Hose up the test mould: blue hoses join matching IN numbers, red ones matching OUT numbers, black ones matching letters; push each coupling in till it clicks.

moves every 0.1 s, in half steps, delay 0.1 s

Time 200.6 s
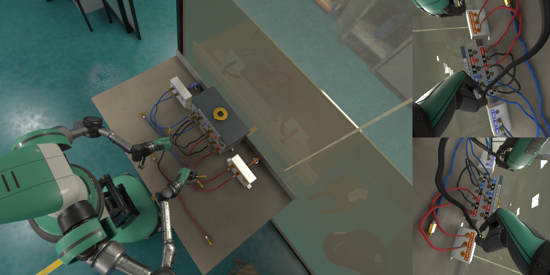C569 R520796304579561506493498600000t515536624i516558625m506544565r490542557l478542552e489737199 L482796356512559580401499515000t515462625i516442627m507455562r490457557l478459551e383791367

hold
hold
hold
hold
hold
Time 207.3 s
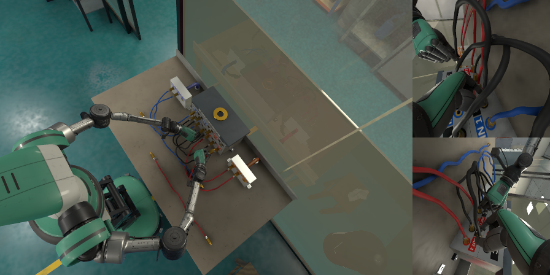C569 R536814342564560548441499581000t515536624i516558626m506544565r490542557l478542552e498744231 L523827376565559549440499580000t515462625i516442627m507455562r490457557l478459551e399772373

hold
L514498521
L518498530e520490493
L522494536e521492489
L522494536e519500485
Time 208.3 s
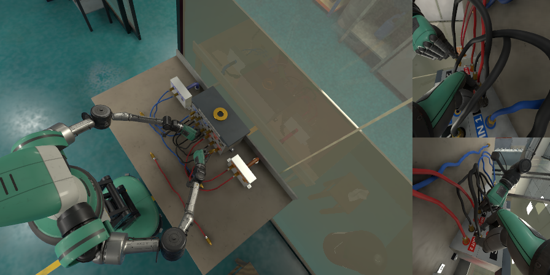C569 R535814342564560548441499581000t515536624i516558626m506544565r490542557l478542552e498744231 L524827377565559548441499581000t517463625i516443626m507455562r490457557l478459551e401771372

L494498492
L494498492
hold
hold
hold
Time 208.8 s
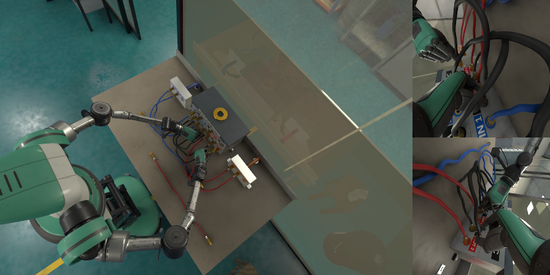C569 R536815343564560548441499581000t515536624i516558626m506544565r490542557l478542552e499744231 L523827377565558550439499580000t516463625i516442627m507455562r490457557l478459551e399770374

L496498496i503518493
Lt500487495i502513495m500500502r500500501l500500501
R497490500 L493490493t500498498i501503498m500501507r500501504l501503503
R497484500 L490476491t500505499i500497499m499501510r500501506l501502507
R497474497 L482450484t500506499i500496499r500501504
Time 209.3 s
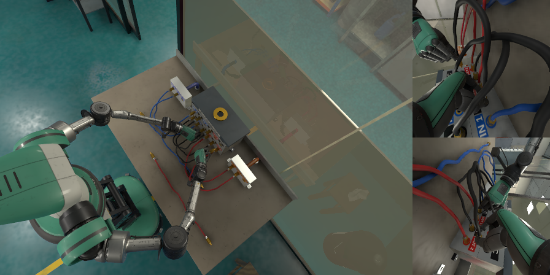C569 R536814343564560548441499581000t515536624i516558626m506544565r490542557l478542552e499744231 L523826377564558550439499580000t515464625i516442626m507456567r490458559l479460553e399770374

R497470497 L476428481m500500505l500500504
R500474500 L476420481m500500502r500500502
R501482501 L476420481l500500502
R501486501 L476420481m500500501r500500502e476472524
R503486503 L479422484r500500502
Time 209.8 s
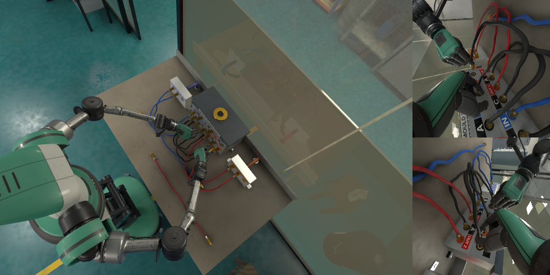C569 R536808342564560548441499581000t515536624i516558626m506544565r490542557l478542552e499738231 L516806372565558549440499580007t515469624i516438625m506456574r490459564l478461559e390768380

R510492507500502500500 L490448491497504500500
R516502509501504501500 L500476500r500501501
R513504509 L504492504499502501500
R509504505 L503500503
R503500503 L500502500
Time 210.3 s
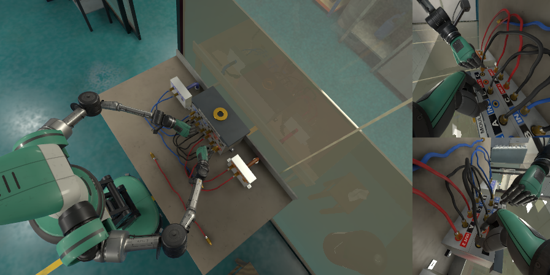C569 R539808344564560547443498582000t515536624i516558626m506544565r490542557l478542552e499738233 L515797371565559548441500581007t515469624i516438625m506456575r490460566l478461560e388762383

R500498500
hold
R500498500
hold
hold
hold
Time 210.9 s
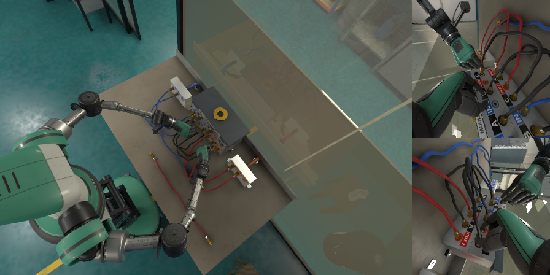C569 R539808344565560547443498582000t515536624i516558626m506544565r490542557l478542552e499738233 L515797371565559547441500581007t515469624i516437625m506456575r490460566l478461560e388762383

R502500507501500496500
R506502511503502494500
R509502511
R509498508501500499500
R507498504
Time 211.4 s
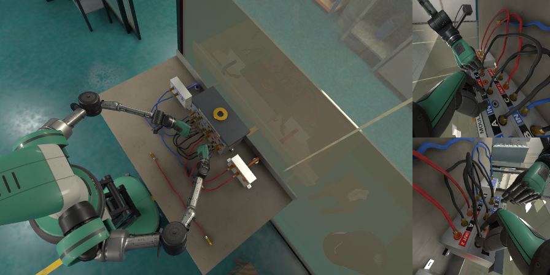C569 R541808347566558547443498582000t515536624i516558626m506544565r490542557l478542552e498740235 L515797371565559547441500581007t515469624i516437625m506456575r490460566l478461560e388762383

R506500500
R504502498
R506502500
R507500504
R510498507
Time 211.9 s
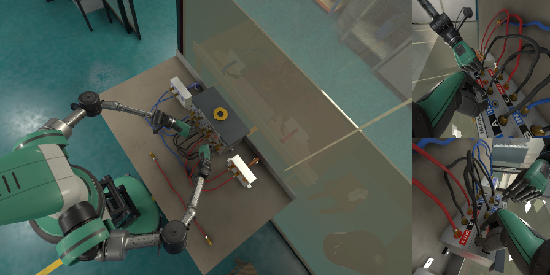C569 R542808347566558548443498582000t515536624i516558626m506544565r490542557l478542552e498741236 L515797371565559547441500581007t515469624i516437625m506456575r490460566l478461560e388762383

R515496508t500508498i501492498
R519496509t500509498i501491497
R529498507t500510497i502489496m500501499r500501499l500500499
R533500506t500512496i502488495
R541498505t500513495i502487495m500501498
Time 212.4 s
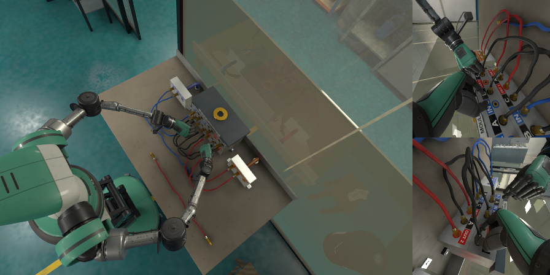C569 R544808348565558548442498581000t517537624i516557625m506545564r490543557l478542552e498741239 L514797370565559548441500581007t515469624i516437625m506456575r490460566l478461560e388762383

R548496506t499514495i502485495r500500499
R547498508
R540498504
R527500503
R513500501
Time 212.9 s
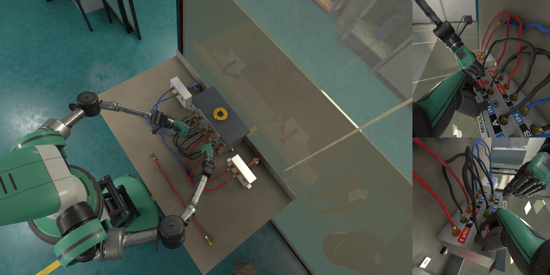C569 R545808348564559549441498581000t517537624i517557625m506545563r490543556l478542551e498740241 L514796370566559548441500581007t515469624i516437625m506456575r490460566l478461560e388762383

R499500499
R487500496
R487500496
Rt500513496i502487495
Rt501515495i503485494
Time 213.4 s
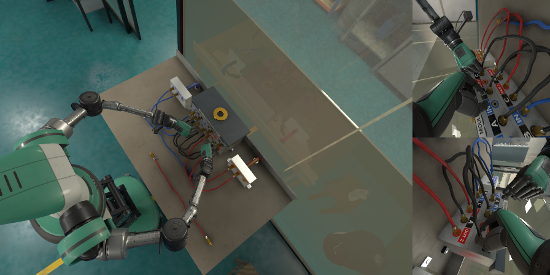C569 R545808348567558547443498582000t516537624i516557626m506545563r490543556l478542551e498741238 L516797371565559547441500581007t515469624i516437625m506456575r490460566l478461560e389762383

hold
hold
Rt500510496i501490496m500500502r500499502l501500501
R491496495t500502499i500498499m500498507r500499504l501497503 L497498500
R490490493t500496500i499504500m500499510r500498508l501498507 L493498507
R484476491t500495500i499505500m500499508 L485498519
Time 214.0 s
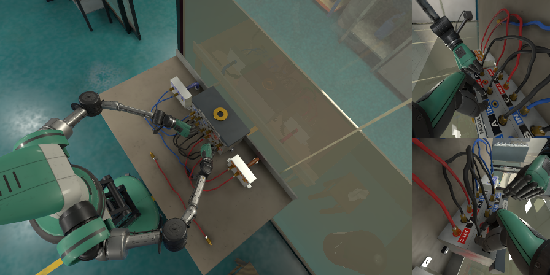C569 R545808348567557547443498582000t515536624i516558625m506544565r490542558l478541552e498741238 L515797371565559547441500581007t515469624i516437625m506456575r490460566l478461560e388762383

R471452484t500495500m500500505 L474500544
R457436485t500498500m500500502r500500502l500500502 L465502563
R440448516499500501500m500500501r500500502 L466504561
R430470547497498503500i500499500 L475506548
R432488568 L482508538500498500500
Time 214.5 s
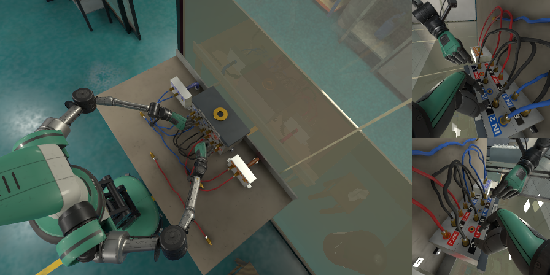C569 R535797347566558548443498582007t515531624i515563625m506544574r490540565l478539559e498731233 L509798382565559548441500581007t515469624i516437625m506456575r490460566l478461560e381760387

R441496574499498501500 L485508532
R457504553499498501500 L483512533
R474506528 L482516532
R491504510i500501500 L487514520
L495508509
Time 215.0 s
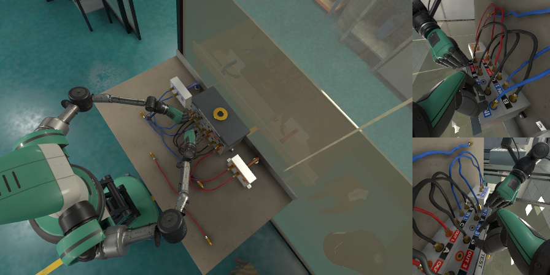C569 R521796362565560547442499581006t515531624i515562626m506543574r490540566l478539559e496729246 L504801392565559548441500580007t515469624i516437625m506456575r490460566l478461560e377760388

hold
R500500500 L500500500
hold
hold
hold
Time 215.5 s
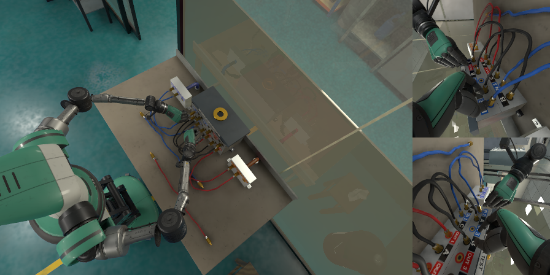C569 R521797362565560548441499581007t515531624i515562625m506543574r490540566l478539559e496729246 L503802394565559548441500580007t515469624i516437625m506456575r490460566l478461560e376761388

hold
L506510503
L513520506500498500500
L515534508
L512540508
L510530507
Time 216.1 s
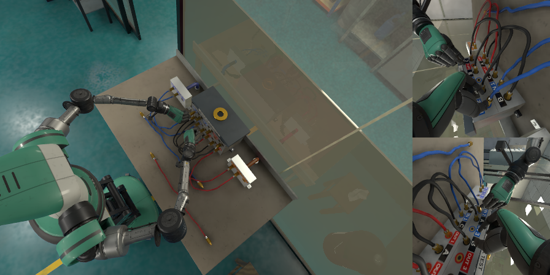C569 R521796362565560548441499581007t515531624i515562625m506543574r490540566l478539559e496729246 L505806395565559549440500580007t515469624i516437625m506456575r490460566l478461560e379763386

L510512507
hold
hold
hold
L500500500t500497500i500505500
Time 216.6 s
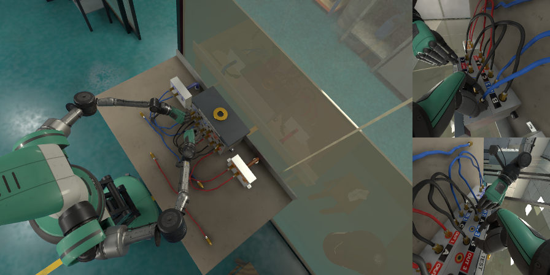C569 R521796362565560548441499581007t515531624i515562625m506543574r490540566l478539559e496729246 L507811396564559549440500580007t515469624i516437625m506456575r490460566l478461560e381765385

hold
Lt500497500i500505500
Lt500497500i501505500
Lt500499500i501505500
Li501503499
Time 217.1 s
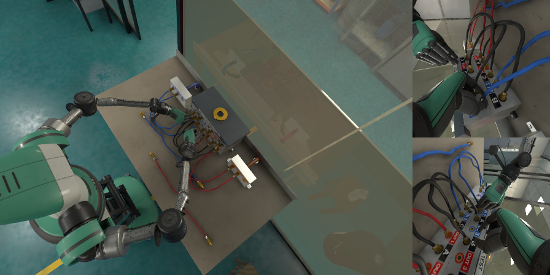C569 R521796362565560548441499581007t515531624i515562625m506543574r490540566l478539559e496729246 L507811396564559549440500580002t515466624i516443626m506456575r490460566l478461560e381765385

Lt500493498i501507497m500500498r500500499l501500498
Lt501486496i502514495m500500497r500500497l501500497
Lt501484495i502516494m500500497
Lm500500497r500500497l501500497
Lm500500497r500500497
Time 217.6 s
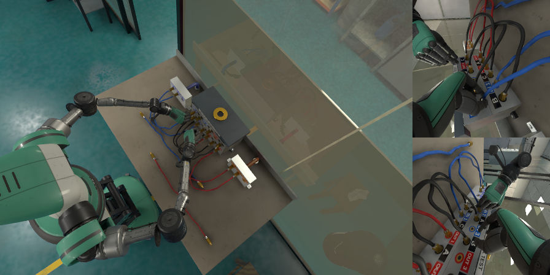C569 R521797362565560548441499581007t515531624i515562625m506543574r490540566l478539559e496729246 L507811396565559549440500580000t515466624i516445626m506456572r490460563l479461557e381765385

Lm500500497l501500498
Lm500500497r500500497l500500498
L500496500
L500490500m500500497r500499497l500500498
L500486500
L501490501m500500497r500499498l500499498
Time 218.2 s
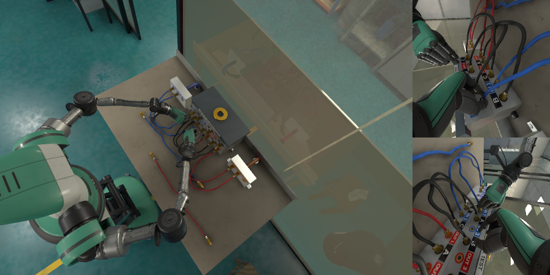C569 R521796362565560548441499581007t515531624i515562625m506543574r490540566l478539559e496729246 L507810396564559549440500580000t515466624i516445626m506456566r490459558l479461553e381765385

L503494506
L505496510
L506498511m500499498r500499499l500499499
hold
L507498507
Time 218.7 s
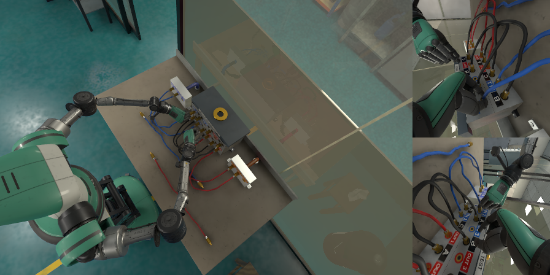C569 R521796362565559548441499581007t515531624i515562625m506543574r490540566l478539559e496729246 L507809397564559548440500580000t515466624i516445625m507455563r490458556l478459551e382764385

Lr499499499l500499500
hold
L510498512
L518496525
L521496533
L524494538
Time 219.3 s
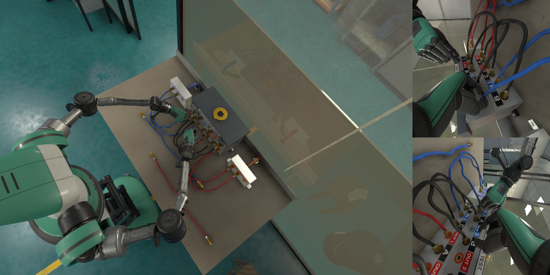C569 R521796362565559548441499581007t515531624i515562625m506543574r490540566l478539559e496729246 L508809397564560548440500580001t516466624i516446625m507455563r490457556l478458551e383765384

L527496541
L526496543
L520500534
L507500522e497490506
L499500510
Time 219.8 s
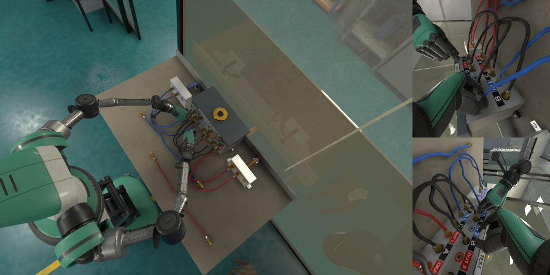C569 R520796361565559548441498581007t515531624i515562625m506543574r490540566l478539559e496729246 L509808398565560547441500581001t517467624i516447625m507455563r490457556l478458551e385765383

L493502499
L491502495
L491500495
hold
hold
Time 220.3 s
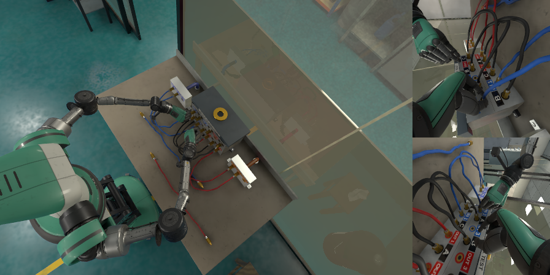C569 R522797363565560548441499581007t515531624i515562625m506543574r490540566l478539559e496729246 L509809397565559549440500580001t516466624i516445626m507455563r490457556l478458551e382764385

hold
L506498514
L517496529
L519494539
L523494546
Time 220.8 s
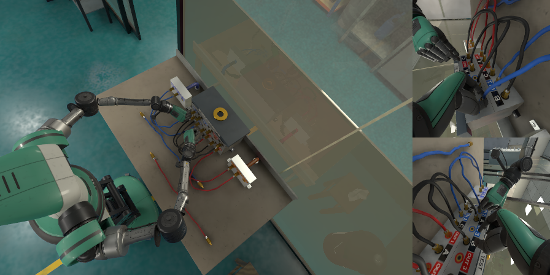C569 R521796362565559548441499581007t515531624i515562625m506543574r490540566l478539559e496729246 L509809398565560547441500580000t516465624i516445626m507455563r490457556l478458551e384764384

L525496547
hold
L513498533
L502498518
L496500504
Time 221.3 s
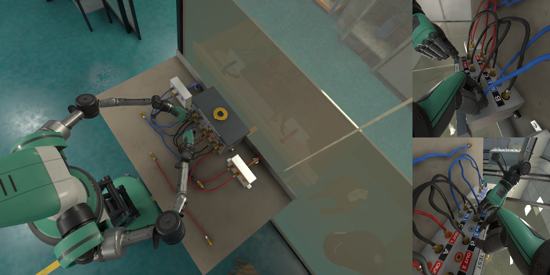C569 R520796361565559548441498581007t515531624i515562625m506543574r490540566l478539559e496729246 L509808398565560547442500581000t517464624i516444625m507455563r490457556l478458551e385765383

L490502493500496497500e482488511
L491502492
hold
hold
hold
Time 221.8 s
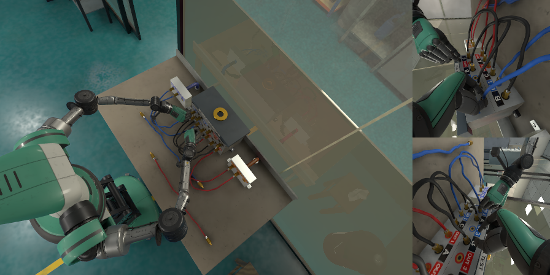C569 R522797363565560548441499581007t515531624i515562625m506543574r490540566l478539559e496729246 L509809397565559548440501580000t516465624i516444626m507455563r490457556l478458551e382763386

Lr500499500
Lt501490497i502511496m500500502r500501502l501501501
Lt500498499i500501498m500501504r500501504l501501503
Lt500503500i500495499m500501509r500502508l501502507
Lt500503500i499494500m500501505r500501505l501502506
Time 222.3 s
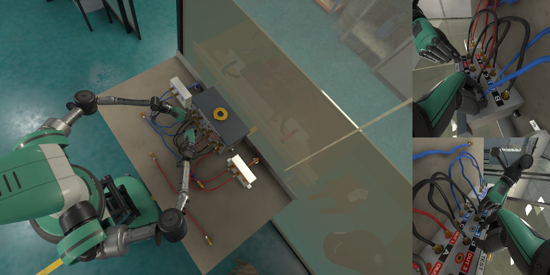C569 R521797362565560548441499581007t515531624i515562625m506543574r490540566l478539559e496729246 L508809397565559548440501580001t515466624i516443625m507456566r490458559l478459553e382763385

Lt500503500i499494500
L499498499i499497500m500500502r500500502l500500502
L499490499l500500502
R501500499 L491478495r500500502
R501498487500506500500 L472460483500494500500i500501500m499500502r500500502
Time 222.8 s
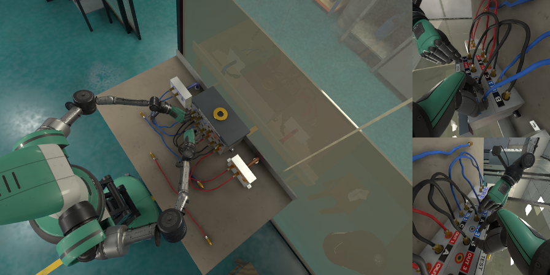C569 R521797362565560548441499581007t515531624i515562625m506543574r490540566l478539559e496729246 L508807396565559548440501580007t515469624i515437625m507456572r490459564l478461559e381763386

R502498474500512500500 L455450470500488500500
R506496454500524500500 L452462467500478500500m500500502
R507498439500532500500e509508451 L459480474499468501500
R510498433500536500500e507508447 L465488482500464500500t500499500m500500501
R512498433500536500500e505508456 L468490487500464500500
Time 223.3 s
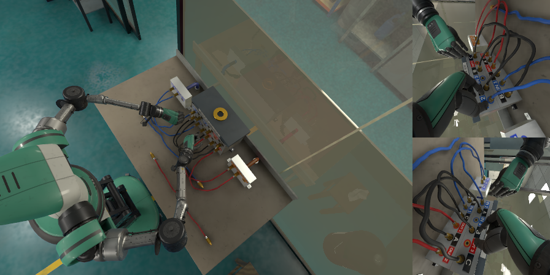C569 R523796351572560534458499591007t515531624i515562625m506544574r490540566l478539559e498731238 L496799390554560559426500567007t515469624i515438625m506456574r490459566l478461560e371760389

R511498434500536500500e502504462 L470490489501462499500
R511498434500536500500e501504466 L468492487501462499500
R511496434500536500500e500502473 L470492489500464500500
R510496436500536500500 L471496487500466500500
R509498449500528500500 L480496490500472500500
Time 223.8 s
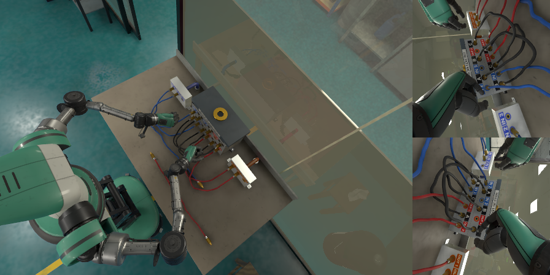C569 R526796332579560509491498600007t515531624i515562625m506544574r490540566l478539559e498732227 L487796388531559574408501539006t515468624i515438625m506456574r490459566l478461560e369768386

R507498466500520500500 L487496494500480500500
R503500484 L493498496
R500500497499504499500
hold
hold
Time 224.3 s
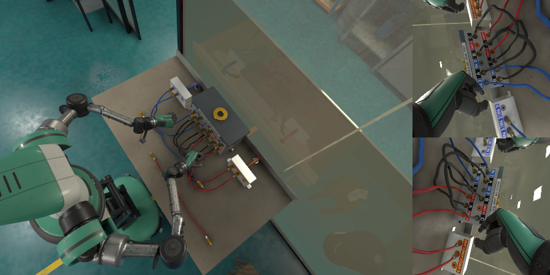C569 R527795325580560498503498600007t515531624i515562625m506544574r490540566l478539559e498733224 L484796387522559577404501527006t515468624i515438625m506456574r490459566l478461560e370770385

L500500500
B497495500
B492488500
B486480500
B480473500
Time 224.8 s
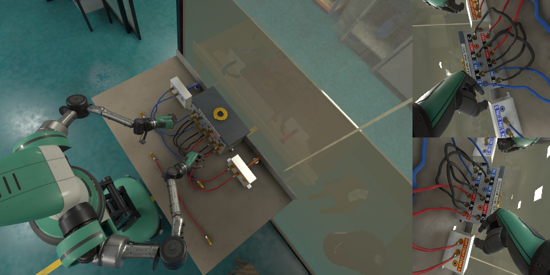C569 R527796322580560498504499600007t515531624i515562625m506544574r490540566l478539559e499733222 L484797384522560577404501527006t515468624i515438625m506456574r490459566l478461560e371770383

B476467500
B474464500
B473462500
B472462500
B474464500
